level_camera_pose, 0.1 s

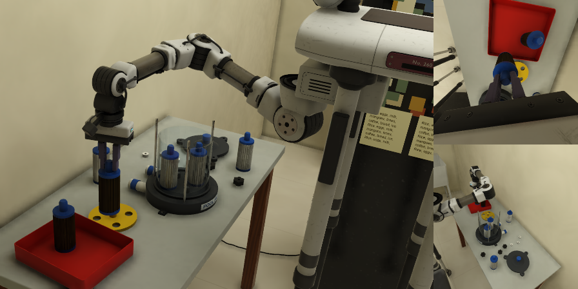R -218 622 1120, 0 100 1, -99 0 14, 21. Base. Camera 880, 4 43 90, 100 -9 0
R445656530500600501401500514021 B500500500

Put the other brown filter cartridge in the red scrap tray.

R439669519499600499401499514000
